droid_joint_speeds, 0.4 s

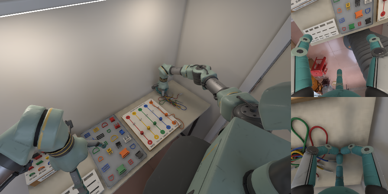R joints 70 52 -94 49 -109 79 -156, 534 -533 759, 1 0 -100, 64 -77 1, 8, tips 0 -11 133, 11 6 133, -11 7 133. L joints 111 42 -93 120 -108 112 -48, 405 171 1071, 0 0 -100, 0 -100 0, 142, tips 0 82 147, 71 -41 147, -71 -41 147. Torso joints 366. Base. Camera 159 149 1537, 43 -54 -73, -78 -62 -1

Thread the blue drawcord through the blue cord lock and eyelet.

[0.00, 0.00, 0.00, 0.00, 0.00, 0.00, 0.00, 0.97, 0.000, -0.009, 0.000, -0.008, -0.003, 0.000, -0.005, 0.003, 0.000, 0.00, 0.00, 0.00, 0.00, 0.00, 0.00, 0.00, 0.00, 0.000, 0.000, 0.000, 0.000, 0.000, 0.000, 0.000, 0.000, 0.000, 0.000, 0.000, 0.000, 0.000]
